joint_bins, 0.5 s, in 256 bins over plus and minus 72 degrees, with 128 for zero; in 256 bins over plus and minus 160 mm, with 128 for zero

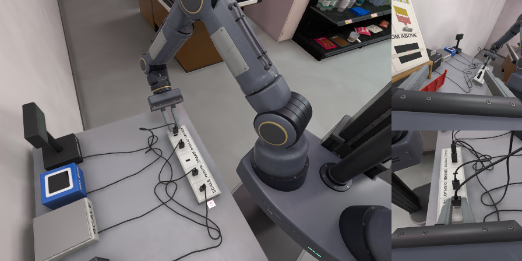R joints 83 33 1 94 20 83 -162, 184 -471 66, 28 76 -59, 94 -35 0, 17. L joints 9 22 -7 112 66 77 55, 431 99 282, 13 -98 -16, -97 -15 17, 110. Torso joints 525. Base. Camera 451 -147 649, -44 -37 -82, -70 71 5

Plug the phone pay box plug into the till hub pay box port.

128 131 128 127 128 126 127 0 128 128 128 128 128 128 128 255 128 128 128 128
